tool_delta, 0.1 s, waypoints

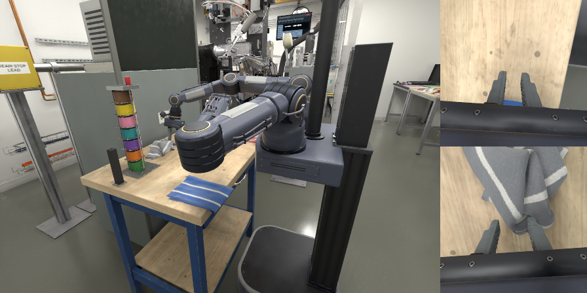R -280 382 1087, -16 98 -15, -87 -7 48, 42. L -35 335 770, -14 95 29, 86 26 -43, 22. Base. Camera 1247, -1 37 93, 100 3 0

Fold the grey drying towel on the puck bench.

R500500500500500500460 L500501500500500500500 B500500500
